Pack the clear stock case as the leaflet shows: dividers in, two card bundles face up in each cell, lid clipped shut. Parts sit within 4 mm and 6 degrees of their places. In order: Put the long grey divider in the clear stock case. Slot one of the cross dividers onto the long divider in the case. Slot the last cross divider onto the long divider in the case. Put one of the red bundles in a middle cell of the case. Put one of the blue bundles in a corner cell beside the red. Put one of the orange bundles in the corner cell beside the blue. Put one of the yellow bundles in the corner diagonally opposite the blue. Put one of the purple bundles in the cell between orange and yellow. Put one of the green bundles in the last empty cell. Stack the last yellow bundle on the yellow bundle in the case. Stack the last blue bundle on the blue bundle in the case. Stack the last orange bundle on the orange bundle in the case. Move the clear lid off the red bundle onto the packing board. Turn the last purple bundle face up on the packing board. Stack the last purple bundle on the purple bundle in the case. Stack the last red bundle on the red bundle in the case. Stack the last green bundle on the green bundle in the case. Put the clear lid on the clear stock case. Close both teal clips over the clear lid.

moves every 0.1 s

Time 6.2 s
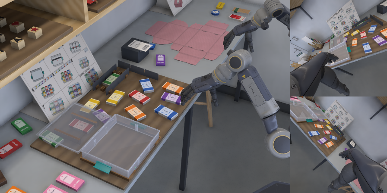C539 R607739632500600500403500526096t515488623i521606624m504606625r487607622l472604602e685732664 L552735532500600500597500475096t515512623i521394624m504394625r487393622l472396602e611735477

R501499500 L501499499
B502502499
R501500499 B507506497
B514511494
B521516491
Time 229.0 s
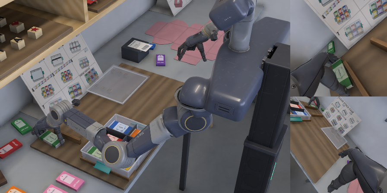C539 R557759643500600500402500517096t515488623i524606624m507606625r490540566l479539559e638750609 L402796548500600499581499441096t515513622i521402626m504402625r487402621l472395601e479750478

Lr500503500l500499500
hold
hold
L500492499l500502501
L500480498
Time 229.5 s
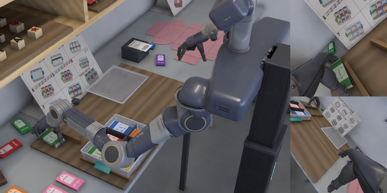C539 R557759643500600500402500517096t515488623i524606624m507606625r490540566l479539559e638750609 L402793548500600499581499441096t515513622i521402626m504402625r487402621l472395602e478749478

L509473506501503501500
L524472517500507500500t500489503r500503501l500499499e497496498
L535480526500510500500e498498502
L539490531500511500500e502503506
L542498533500512499500e503505509
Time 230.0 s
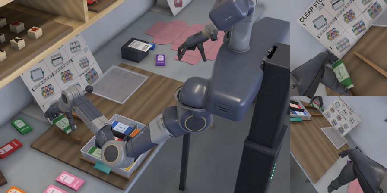C539 R557759643500600500402500517096t515488623i524606624m507606625r490540566l479539559e638750609 L418783561500600500571500429096t516513623i521402626m504402625r487403622l472394601e478749478

L542499533500513500500
L542498533500513500500
L543497533500512499500
L543498532500512499500
L542498532500512500500e500498516
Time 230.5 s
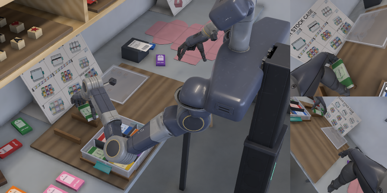C539 R557759643500600500402500517096t515488623i524606624m507606625r490540566l479539559e638750609 L441783579500600499552499415096t516513623i521402626m504402625r487403622l472394601e480751485

L539505531500512500500
L535513528500511500500
L525520518500507500500t498490503m500504501r501502500l500499500
L511522507
L502518500
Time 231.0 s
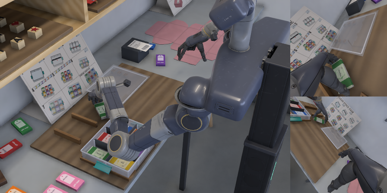C539 R557759643500600500402500517096t515488623i524606624m507606625r490540566l479539559e638750609 L454792590500600499541499409096t515514622i521403626m504402626r488403622l471393600e483753491

L500512498t499489503r500502500l501502501
L500507498
L500505499
L500502499
L501500499t500490503l500499499
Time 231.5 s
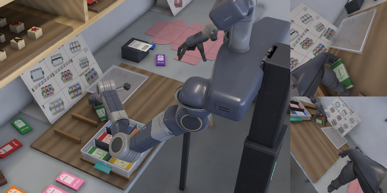C539 R557759643500600500402500517096t515488623i524606624m507606625r490540566l479539559e638750609 L454795590500600499541499409096t515514622i521403626m504402626r488402621l472395601e484755491

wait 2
L500500499t500493502i500503500m500502500
L500501499t500499500i500501500m500501500r500501500
Lt500501500i500499500m500499500r500499500
Lt500502499i500497500m500497500r500497500l500498499
Lt500504498i500496500m500496500r500496500l500496498
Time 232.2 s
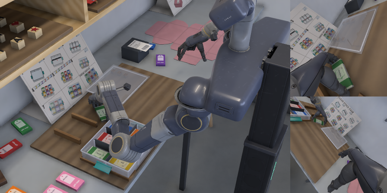C539 R557759643500600500402500517096t515488623i524606624m507606625r490540566l479539559e638750609 L454796590500600499541499409096t515516622i521401626m504401626r488401621l472393600e484755491

L500497498t500505497i500494499m500492500r500493500l500494496
L500493498t500508495i500487494m500485495r500485495l500492494
L501489499t500503497i500488494l500495496
L501484499t501500499i500490494r500491496l500498498
L500482499t498498500i500492495l500502502e493491501
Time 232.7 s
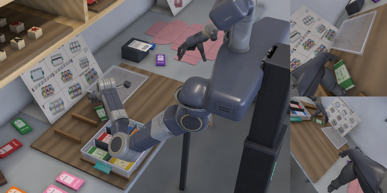C539 R557759643500600500402500517096t515488623i524606624m507606625r490540566l479539559e638750609 L454791590499600499541499409096t515522617i521389622m504386621r487386617l472385595e483754491

L500488499t499499501i500494496
Lt496501500
Lt499500500
Lt502500500
hold
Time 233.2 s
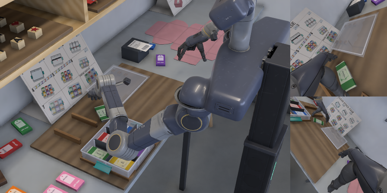C539 R557759643500600500402500517096t515488623i524606624m507606625r490540566l479539559e638750609 L454788590499600499541499409096t514521618i521387621m504385621r487385617l472388597e482752491

Lt502499501i501497498r500501500
Lt500497502i502502500m501503501r500522503l500508505
Lt500493504i503505502m501506503r501559490l502535510
Lt500491504i502505502m502508504r502568465l506566492
Lr502549449l506563463
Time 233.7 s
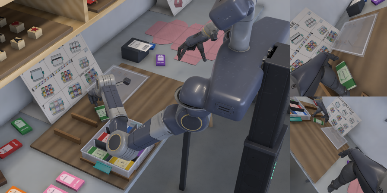C539 R557759643500600500402500517096t515488623i524606624m507606625r490540566l479539559e638750609 L454788590500600499541499409096t515514622i523396625m506391624r489451596l476441601e482752491

Lt500497502l505535454
Lr501504485l501508470
Lr500500498l500499489
Lr500500498
hold
Ll501500499
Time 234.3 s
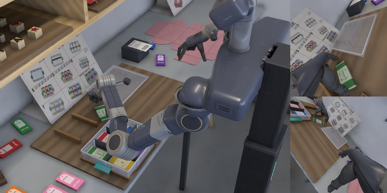C539 R557759643500600500402500517096t515488623i524606624m507606625r490540566l479539559e638750609 L454788590500600499541499409096t515512623i523397625m506393625r490460568l478461560e482752491

Lr500500498
hold
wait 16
R489502494500498500500t500505501i500497501m500497500e486510506 L501491491
R477506488500496500500t500513501i500488501m500488500e471520508 L501484482500499500500
R464510482500494500500t500514501m500488500e466519510 L501482468500498500500
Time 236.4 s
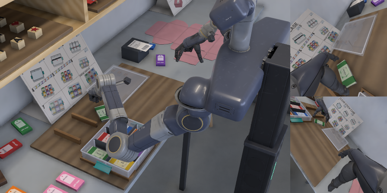C539 R552760641500600500401500514095t515492624i524601626m507602625r490540566l479539559e632755610 L454785586499600499541499409096t515512623i523396625m506393625r490460567l479461559e481753489

R456512478500493500500t500511501i500489500m500488500e469511514 L502483457500497499500
R452513476500493500500i500491499m500490500e472504517 L502485451500497499500
R452513477501493500500i500495500m500495500 L503487449500497500500
R452513478501492500500t500501498i500496500m500496500 L503488449500497500500
R452514477500492501500t500496499i500497500 L503489449499497499500
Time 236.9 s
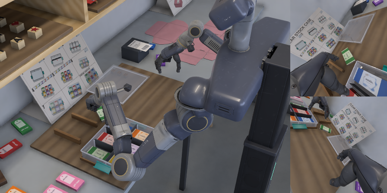C539 R526768630501600500400501500069t515504625i524588625m507588625r490540566l479539559e616757619 L455777561499600500546500411096t515512623i523396625m506393625r490460567l479461559e488759470

R452514477500492501500t500502500i500495500m500495500r500500499l500501499 L503490449499497499500e517508470
R452514478500492501500t500501500i500499500m499500500r500500501l500501500 L502490449499497500500e519507470
R452514478500493501500t500505500i500499500m500498500r499500500 L503489449500496500500e522507473
R452514478500493501500t500501500i500502500m500501500r500500501l500500501 L503489448500496499500
R452513478501492501500t500501500i500501500m500499500 L503490448499497499500
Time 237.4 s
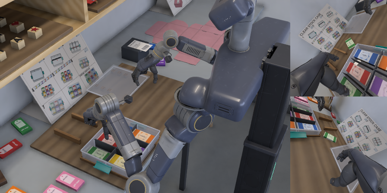C539 R499776617501600499401501486064t515506625i524584625m506585625r490540566l479540559e595756627 L456771533499600501553501415096t515512623i523396625m506393625r490460567l479461559e500764455

R452513478501492501500t500501500i500502500m500501500e458491507 L503489449499497500500
R452514478500493501500e458490504 L503489449499497500500
R452514479500493501500e457490499 L502489449499497499500
R452513479500492501500e456489495 L503490449500497499500
R452513479500492501500e455488492 L503490449500497499500
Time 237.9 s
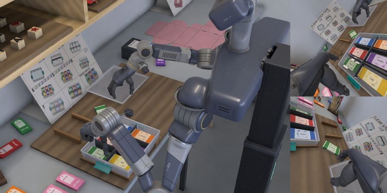C539 R472784605501600500404501471064t515507625i524586625m506586625r490540566l478539560e570750628 L457766506499600500558500418096t515512623i523396625m506393625r490460567l479461559e513766445

R452513480500493502500 L503489449499497499500
R454512481500493502500 L502489450499496500500
R464509485500495501500 L503489451500496500500
R476506490500497501500 L503490453500497499500
R488502496500498502500 L503492463499498500500e507492486
